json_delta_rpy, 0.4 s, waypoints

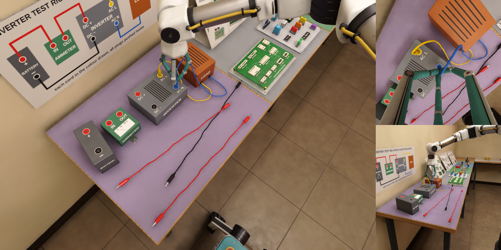R 651 -317 117, 0 0 -100, -99 -13 0, 0, tips 0 -4 199, 9 6 199, -4 2 198. Base. Camera 267 91 819, 28 -37 -88, -76 -65 3

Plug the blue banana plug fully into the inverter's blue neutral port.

{"arm": {"position": {"x": -1.5, "y": -0.2, "z": -27.5}, "rotation": {"roll": 0.0, "pitch": 0.2, "yaw": -0.1}, "grip": 0.16, "thumb": {"thumb_x": 0.0, "thumb_y": 21.2, "thumb_z": -10.1}, "index": {"index_x": -27.8, "index_y": -17.0, "index_z": -14.0}, "middle": {"middle_x": 25.3, "middle_y": -14.1, "middle_z": -13.6}}, "base": {"forward": -0.2, "left": 0.0, "turn_left": 0.0}}
